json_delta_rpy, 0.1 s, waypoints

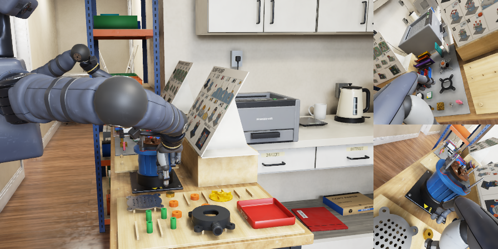R 433 -227 70, 2 4 -100, 36 93 5, 37, tips 14 21 124, 24 73 126, 6 73 126, -10 41 60, -22 40 55. L 472 305 240, 0 0 -100, -100 0 0, 96, tips 15 12 123, 21 -106 124, 4 -106 125, -13 -107 122, -28 -104 102. Base. Camera -62 -1149 446, 52 83 -20, 85 -53 -1

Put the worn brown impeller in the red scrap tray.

{"right": {"position": {"x": -15.4, "y": -1.5, "z": 7.6}, "rotation": {"roll": -0.1, "pitch": 0.2, "yaw": 0.7}, "grip": 0.40, "thumb": {"thumb_x": 0.1, "thumb_y": -0.6, "thumb_z": 0.0}, "index": {"index_x": 0.0, "index_y": 0.3, "index_z": 0.0}, "middle": {"middle_x": 0.0, "middle_y": 0.3, "middle_z": 0.0}, "ring": {"ring_x": -0.1, "ring_y": -0.1, "ring_z": 1.3}, "little": {"little_x": 0.0, "little_y": 0.6, "little_z": 1.7}}, "left": {"position": {"x": -0.6, "y": -1.1, "z": -0.3}, "rotation": {"roll": 0.0, "pitch": -0.1, "yaw": 0.0}}, "base": {"forward": 0.0, "left": 0.3, "turn_left": 0.0}}
